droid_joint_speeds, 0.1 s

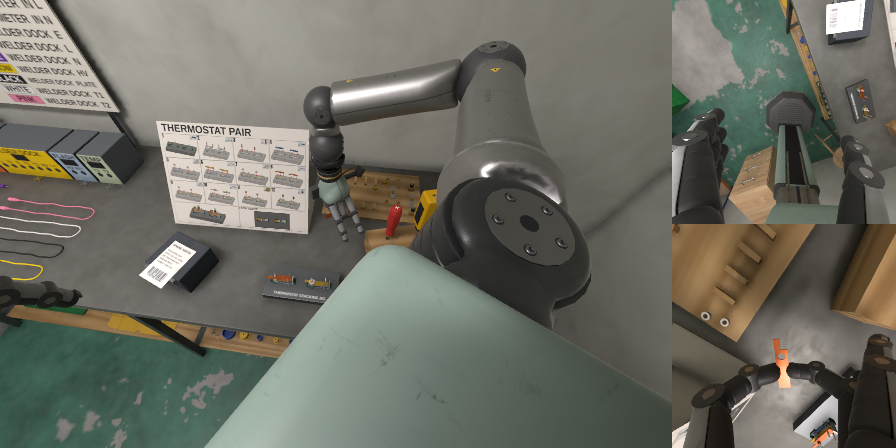R joints 99 76 -113 112 -79 -5 -36, 404 -444 92, -4 -5 -100, -95 32 3, 5, tips 0 -13 129, 23 94 136, 0 10 131, -23 87 141. L joints 147 28 -111 120 -71 46 -89, 398 102 402, 0 0 -100, 0 -100 0, 126, tips 0 76 145, 23 -74 147, 0 -74 147, -23 -74 147. Torso joints 775. Base. Head -52 52. Camera 100 -61 674, 38 -48 -79, -79 -62 0

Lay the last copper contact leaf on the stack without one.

[-0.10, -0.17, 0.05, 0.45, -0.04, -0.22, -1.25, 1.00, 0.000, 0.000, 0.000, 0.000, 0.000, 0.000, 0.000, 0.000, 0.000, 0.000, 0.000, 0.000, 0.00, -0.01, 0.00, 0.00, 0.00, 0.00, 0.00, 0.00, 0.000, 0.000, 0.000, 0.000, 0.000, 0.000, 0.000, 0.000, 0.000, 0.000, 0.000, 0.000, 0.000, 0.000, 0.000, 0.00, 0.00, 0.00]
